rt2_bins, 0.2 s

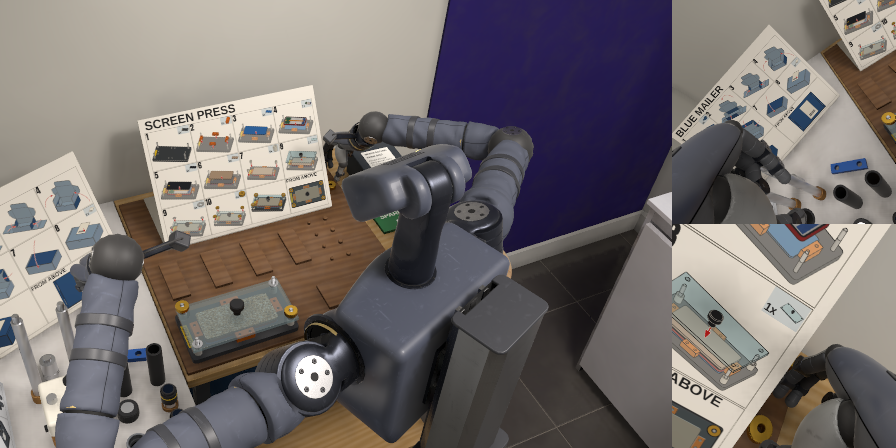R 583 -435 70, 4 12 -99, 93 -37 -1, 38, tips 15 20 124, 23 73 125, 6 73 125, -10 40 66, -22 39 59. L 401 310 321, -1 0 -100, -97 25 0, 14, tips 15 -27 124, 15 -67 125, 6 -43 74, -10 -40 66, -21 -39 60. Base. Camera -383 739 1311, 46 -57 -68, -73 -67 7

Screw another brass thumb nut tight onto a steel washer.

0 128 128 128 128 128 128 154 128 128 128 128 128 128 128 128 128 128 128 128 128 128 128 128 128 128 128 128 128 219 128 128 128 128 128 128 128 128 128 128 128 128 128 128 128 128 128 128
